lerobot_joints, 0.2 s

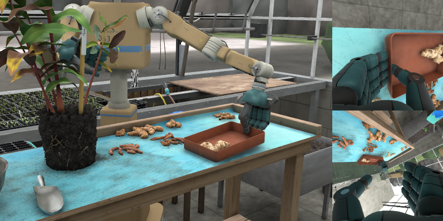R joints 35 7 97 80 -108 -121, 468 27 325, -22 86 -47, -94 -5 35, 91, tips 0 -60 180, 43 57 184, 14 57 184, -14 57 184, -43 57 184. L joints 23 60 36 -108 78 -87, 461 716 66, 23 -18 -96, 68 -68 28, 0, tips 0 17 180, 43 -10 183, 14 -9 183, -14 -10 183, -43 -10 183. Torso joints 692. Camera 2166 571 563, -96 -13 -24, -14 99 2
{"right_j1.pos": 34.8, "right_j2.pos": 7.1, "right_j3.pos": 97.5, "right_j4.pos": 80.3, "right_j5.pos": -108.0, "right_j6.pos": -120.7, "right_grip.pos": 58, "right_thumb_x.pos": 0.0, "right_thumb_y.pos": -59.9, "right_thumb_z.pos": 180.1, "right_index_x.pos": 42.7, "right_index_y.pos": 57.0, "right_index_z.pos": 183.6, "right_middle_x.pos": 14.2, "right_middle_y.pos": 57.0, "right_middle_z.pos": 183.6, "right_ring_x.pos": -14.2, "right_ring_y.pos": 57.0, "right_ring_z.pos": 183.6, "right_little_x.pos": -42.7, "right_little_y.pos": 57.0, "right_little_z.pos": 183.6, "left_j1.pos": 23.3, "left_j2.pos": 59.8, "left_j3.pos": 35.6, "left_j4.pos": -108.3, "left_j5.pos": 77.9, "left_j6.pos": -86.6, "left_grip.pos": 0, "left_thumb_x.pos": 0.0, "left_thumb_y.pos": 16.6, "left_thumb_z.pos": 179.7, "left_index_x.pos": 42.7, "left_index_y.pos": -9.5, "left_index_z.pos": 183.0, "left_middle_x.pos": 14.2, "left_middle_y.pos": -9.5, "left_middle_z.pos": 183.0, "left_ring_x.pos": -14.2, "left_ring_y.pos": -9.5, "left_ring_z.pos": 183.0, "left_little_x.pos": -42.7, "left_little_y.pos": -9.5, "left_little_z.pos": 183.0, "t1.pos": 691.6}

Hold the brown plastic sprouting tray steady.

{"right_j1.pos": 34.8, "right_j2.pos": 7.1, "right_j3.pos": 97.5, "right_j4.pos": 80.4, "right_j5.pos": -108.0, "right_j6.pos": -120.7, "right_grip.pos": 59, "right_thumb_x.pos": 0.0, "right_thumb_y.pos": -61.2, "right_thumb_z.pos": 180.0, "right_index_x.pos": 42.7, "right_index_y.pos": 56.9, "right_index_z.pos": 183.5, "right_middle_x.pos": 14.2, "right_middle_y.pos": 57.4, "right_middle_z.pos": 183.6, "right_ring_x.pos": -14.2, "right_ring_y.pos": 57.4, "right_ring_z.pos": 183.6, "right_little_x.pos": -42.7, "right_little_y.pos": 57.4, "right_little_z.pos": 183.6, "left_j1.pos": 23.3, "left_j2.pos": 58.3, "left_j3.pos": 37.6, "left_j4.pos": -114.4, "left_j5.pos": 77.7, "left_j6.pos": -83.5, "left_grip.pos": 0, "left_thumb_x.pos": 0.0, "left_thumb_y.pos": -5.7, "left_thumb_z.pos": 168.2, "left_index_x.pos": 42.7, "left_index_y.pos": -3.8, "left_index_z.pos": 180.7, "left_middle_x.pos": 14.2, "left_middle_y.pos": -3.8, "left_middle_z.pos": 180.7, "left_ring_x.pos": -14.2, "left_ring_y.pos": -4.1, "left_ring_z.pos": 181.7, "left_little_x.pos": -42.7, "left_little_y.pos": -4.1, "left_little_z.pos": 181.7, "t1.pos": 691.7}
